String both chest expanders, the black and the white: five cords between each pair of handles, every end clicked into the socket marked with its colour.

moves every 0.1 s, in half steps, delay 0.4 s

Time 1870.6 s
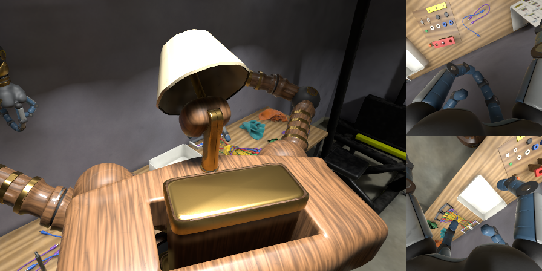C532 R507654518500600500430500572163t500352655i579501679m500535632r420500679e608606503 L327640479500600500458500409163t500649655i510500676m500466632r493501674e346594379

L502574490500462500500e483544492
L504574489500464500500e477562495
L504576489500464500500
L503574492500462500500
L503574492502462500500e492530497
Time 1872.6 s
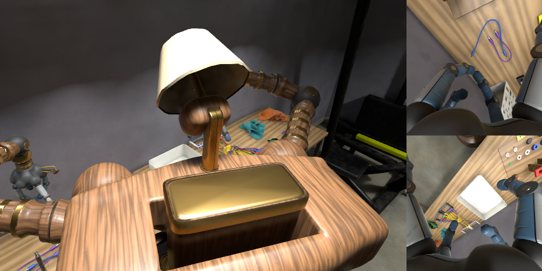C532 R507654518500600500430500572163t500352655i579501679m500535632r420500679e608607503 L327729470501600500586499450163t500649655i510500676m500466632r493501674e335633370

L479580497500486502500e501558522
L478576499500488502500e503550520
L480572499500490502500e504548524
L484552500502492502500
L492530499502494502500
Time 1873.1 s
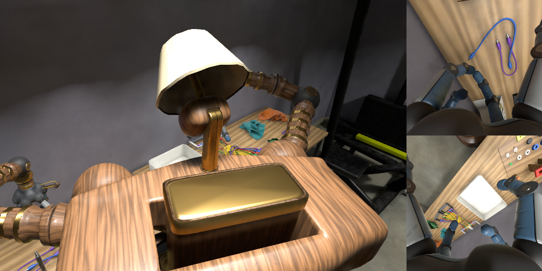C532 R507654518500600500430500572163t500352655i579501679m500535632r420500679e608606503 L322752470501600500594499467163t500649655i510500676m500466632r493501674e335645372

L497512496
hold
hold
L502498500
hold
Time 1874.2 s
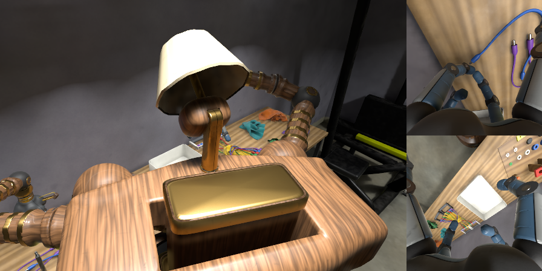C532 R507654518500600500430500572163t500352655i579501679m500535632r420500679e608606503 L316770470500600500597500476163t500649655i510500676m500466632r493501674e335656376

Lr495500502
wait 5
L508508499
L514520500
L520530501
L522536501
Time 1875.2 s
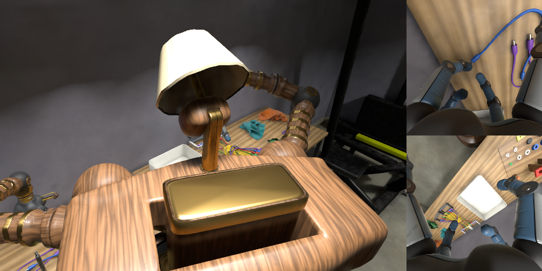C532 R507654518500600500430500572163t500352655i579501679m500535632r420500679e608606503 L316770470500600500597500476163t500649655i520500679m500466632r481500679e335656376

L516536500e504520516
L510532499
L506520497
L504512497
hold
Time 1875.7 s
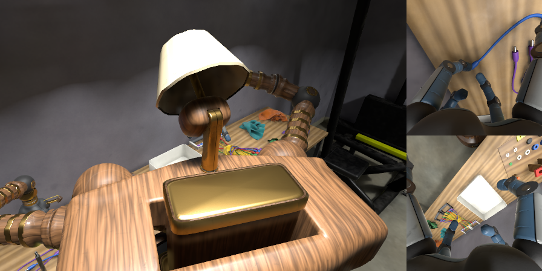C532 R507654518500600500430500572163t500352655i579501679m500535632r420500679e608606503 L320776470500600500597500476163t500649655i520500679m500466632r481500679e336661377

hold
Lr499500501
Li500500501r498499501
Lr497499501
hold
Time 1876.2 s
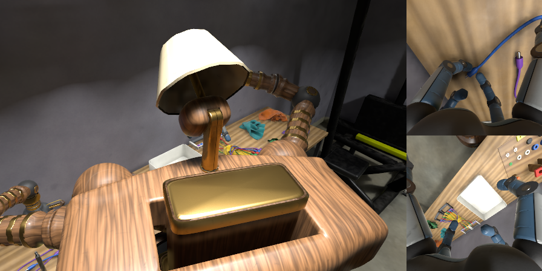C532 R507654518500600500430500572163t500352655i579501679m500535632r420500679e608606503 L321782470500600500597500476163t500649655i520500678m500466632r481500679e337663378

Li501500501r497499501
Li503500501
Li504500501
Li505500501r498499502
Li492500499r508500499
Li487500495r511500496
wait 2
Li494500496r506500497
Li494500497
hold
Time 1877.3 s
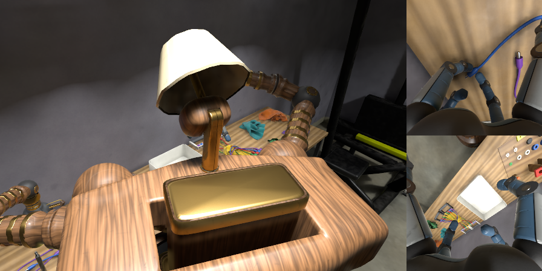C532 R507654518500600500430500572163t500352655i579501679m500535632r420500679e608606503 L321782470500600500597500476163t500649655i515500678m500466632r485500678e337663378

hold
Lr505500498
hold
hold
L502490500
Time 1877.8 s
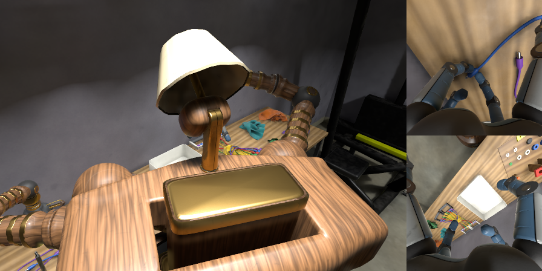C532 R507654518500600500430500572163t500352655i579501679m500535632r420500679e608606503 L321782470500600500597500476163t500649655i515500678m500466632r485500678e337663378

L502482500
L502478498
L502480498
L502486498
hold
hold
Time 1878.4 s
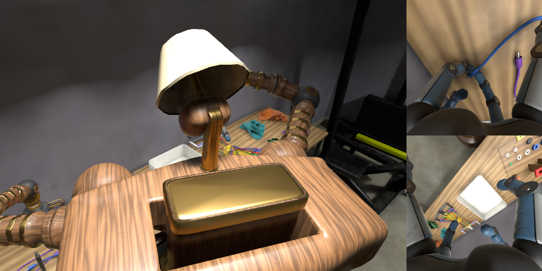C532 R507654518500600500430500572163t500352655i579501679m500535632r420500679e608606503 L321780470500600500597500476163t500649655i514500678m500466632r485500679e337663378

hold
hold
hold
hold
L506486497
L507472495
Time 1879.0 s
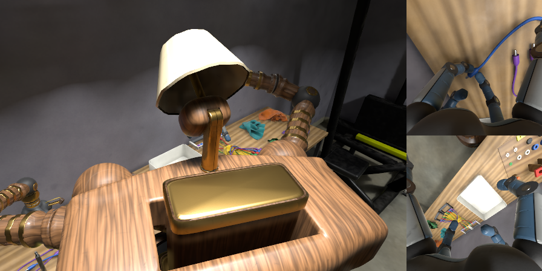C532 R507654518500600500430500572163t500352655i579501679m500535632r420500679e608606503 L321778470500600500597500476163t500649655i514500678m500466632r485500679e336661377

L511458492e495472497
L513450490
L513444490
L514442488
L514440486e497460490
L514438484
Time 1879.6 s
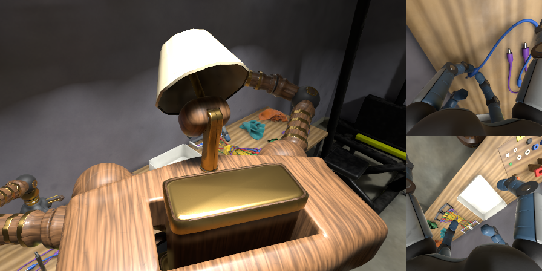C532 R507654518500600500430500572163t500352655i579501679m500535632r420500679e608606503 L322771469500600500597500476163t500649655i514500678m500466632r485500679e336658375

L513432482
L515430480500496498500
L515428478
L512426474498498500500e503454479
L515424476498496500500e504450483
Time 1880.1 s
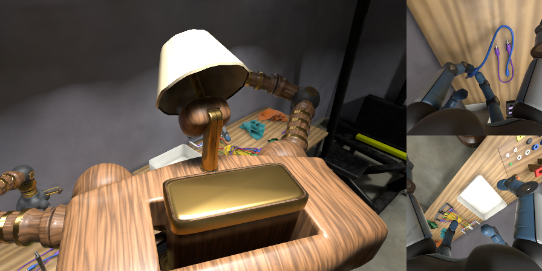C532 R507654518500600500430500572163t500352655i579501679m500535632r420500679e608606503 L326755466499600500597501476163t500649655i514500678m500466632r485500679e335647369

L515424476e505454481
L515426478500498498500e507456479
L515426476500496498500e509458478
L513422478e510458482
L513422480500498500500e511454480
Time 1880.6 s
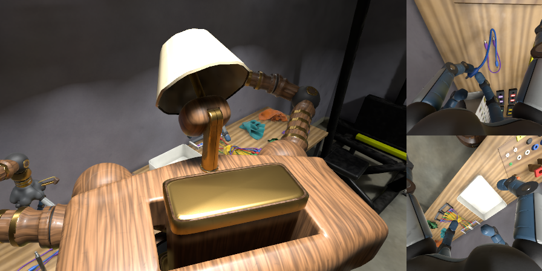C532 R507654518500600500430500572163t500352655i579501679m500535632r420500679e608606503 L329735459499600500598501479163t500649655i514500678m500466632r485500679e336634360

L513418482500496500500
L514414486498496498500
L513408494498496498500e512454498
L512406498e514448502
L514404500500496500500e515450504
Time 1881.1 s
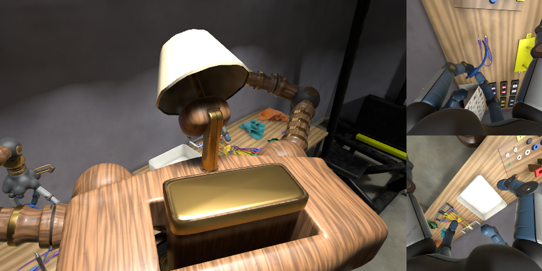C532 R507654518500600500430500572163t500352655i579501679m500535632r420500679e608606503 L332712453499600501598501483163t500649655i514500678m500466632r485500679e340618351

L514404502e507476503
L512404500500496498500e501494506
L512406500e496508511
L512406500498496500500e496502515
L512406500498496500500
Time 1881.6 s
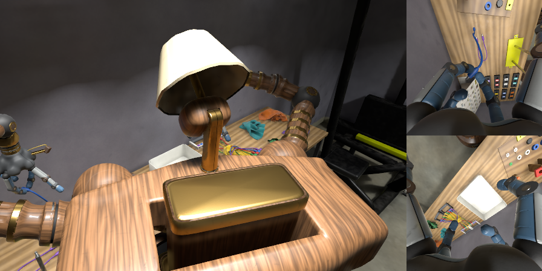C532 R507654519500600500430500572163t500352655i579501679m500535632r420500679e608606503 L335688453499600500599501486163t500649655i513500677m500466632r485500678e343607349

L512404500
L514404502500496500500
L514404502e517450520
L512406500498496500500e519448521
L512410500e510466525
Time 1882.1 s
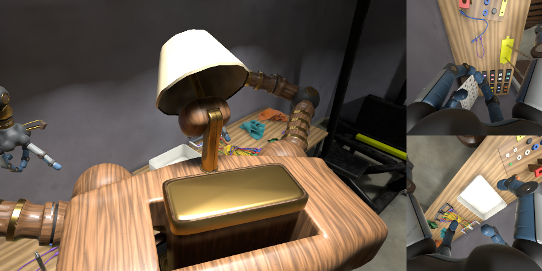C532 R507654518500600500430500572163t500352655i579501679m500535632r420500679e608606503 L338659453500600500599500489163t500649655i509500675m500466632r490500676e345602349

L512418500500496498500e496494529
L508440501e494502527
L504464499
L504482499
hold
